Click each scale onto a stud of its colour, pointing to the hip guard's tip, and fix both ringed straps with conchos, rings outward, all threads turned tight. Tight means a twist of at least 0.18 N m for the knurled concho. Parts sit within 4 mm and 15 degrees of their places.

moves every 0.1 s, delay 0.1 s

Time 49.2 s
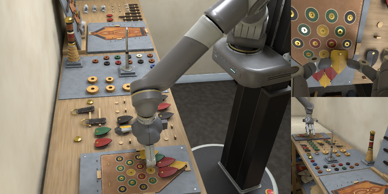C536 R507703439504599512485488598034t500470658i530614666m500527660r470618663e574573465

R510502486
hold
R500500500
R500500501
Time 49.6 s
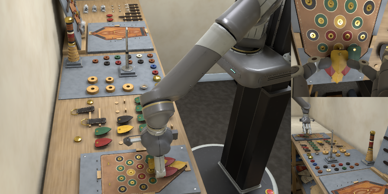C536 R511704434504599514485487598034t500470658i530614666m500527660r470618663e576574463

R501501501
R500506500
R500510500
R500511501
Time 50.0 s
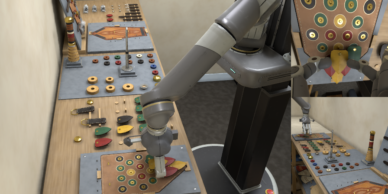C536 R511706434504599514485487598034t500470658i530614666m500527660r470618663e576576462

R500509501
R500506500
R499504500500499500500
hold
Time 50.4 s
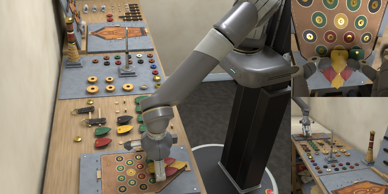C536 R511709434504599514485487598034t500470658i530614666m500527660r470618663e575577461

R500501501500500500500
hold
hold
Rt500501500i500503498m500499500r500501499
Rt500500501i500501500m500499500r500501500
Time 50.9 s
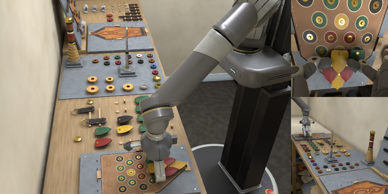C536 R511709434504599513485487598034t500470658i530614666m500527660r470618663e575577462

Rt500498500m500502500
Rt500497500m500503500r500501500
hold
hold
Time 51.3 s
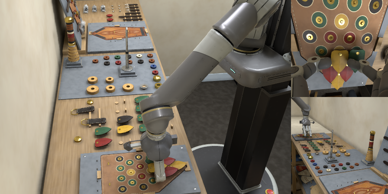C536 R511709434504599514485487598037t500469657i530614666m500529660r470619662e575577462

Rt500497501
hold
R500498500t500497501
R500494500
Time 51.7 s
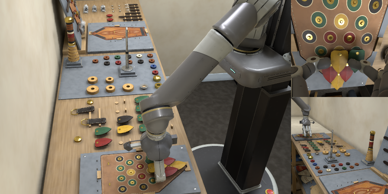C536 R511709434504599514485487598040t500467658i530614666m500530660r470616665e575577462

R493493507500500497500t500499501i500502499r500504497
R481495520500501492500t500501500i500506495r500506495
R479500523500501491500i500507494r500506495
R488507513i500507494r500505495
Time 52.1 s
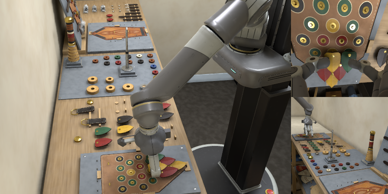C536 R505707441512598514484488598040t500467658i530619662m500530660r470621661e566577465

R499511502r500504497
R502513499501500500500i500503497
R501516501
R500519502t500497504i500501499
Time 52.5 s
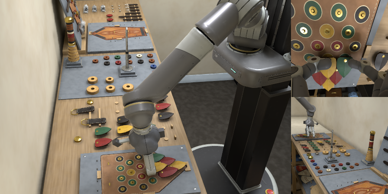C536 R505710440514598512484490598036t500471653i530623658m500530660r470624658e564579465

R500520503t500495506
Rt500493508
hold
Rt500492509
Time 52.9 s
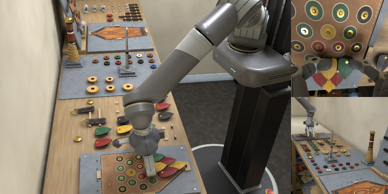C536 R505710440513598512484491598036t500471652i530624657m500531659r470624657e564580465

Rt500491510
R500511504t500490511
R500498504t500489512m500499502
R497487507503501500500t500489512m500500501
